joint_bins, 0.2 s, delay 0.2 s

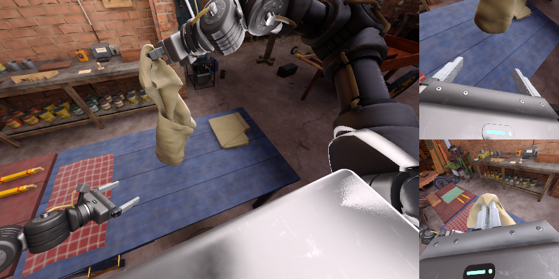R joints 108 37 -77 120 -51 -21 128, 578 -45 1393, 66 65 -36, 70 -71 0, 4. L joints 53 69 -94 132 -9 -23 63, 412 214 989, 47 -62 -62, -80 -61 0, 110. Torso joints 857. Base. Camera 121 -28 1547, 58 -23 -78, -37 -93 0

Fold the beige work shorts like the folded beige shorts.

128 128 128 128 128 128 128 5 128 128 128 128 128 128 128 255 128 128 128 128
